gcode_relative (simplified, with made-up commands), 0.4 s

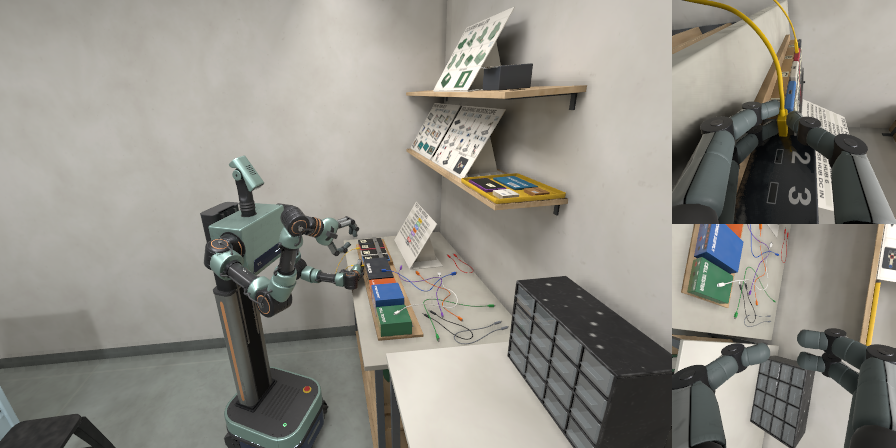R 599 -156 1335, 45 73 -52, 33 40 85, 24, tips 0 -21 130, 12 20 131, -12 19 131. L 360 495 868, -15 97 -17, 10 18 98, 4, tips 0 10 145, 12 -11 146, -12 -11 147. Base. Camera 1018 -1140 1800, -41 84 -35, 91 41 -8

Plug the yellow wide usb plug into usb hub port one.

T1 G91 G1 X-3.8 Y-2.1 Z-6.6 A0.2 B0.7 C1.1 S24.0
T2 G91 G1 X2.0 Y-16.2 Z8.7 A-11.3 B-5.3 C0.6 S19.8
T2 M100 (thumb) 0.0 5.7 0.6
T2 M100 (index) 0.0 -4.1 0.8
T2 M100 (middle) 0.0 -4.5 0.5
